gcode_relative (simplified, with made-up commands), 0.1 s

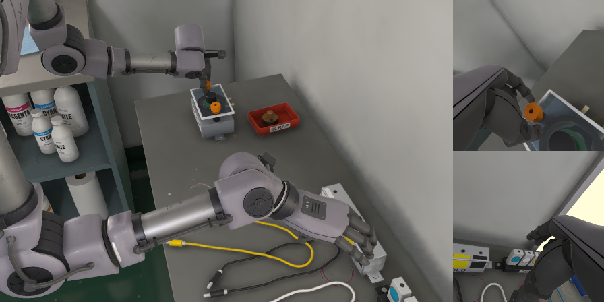R 494 -220 184, 30 -2 -95, 84 -47 27, 96, tips 15 -12 123, 26 105 124, 5 106 125, -16 106 122, -40 102 103. L 408 483 99, 0 -1 -100, -30 -96 1, 22, tips 15 -21 124, 23 -72 125, 5 -43 74, -11 -40 66, -27 -38 59. Base. Camera 207 -662 838, 16 73 -66, 97 -26 -5

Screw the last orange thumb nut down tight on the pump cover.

T2 G91 G1 X0.0 Y-0.5 Z0.0 A0.1 B-0.2 C11.1 S21.7
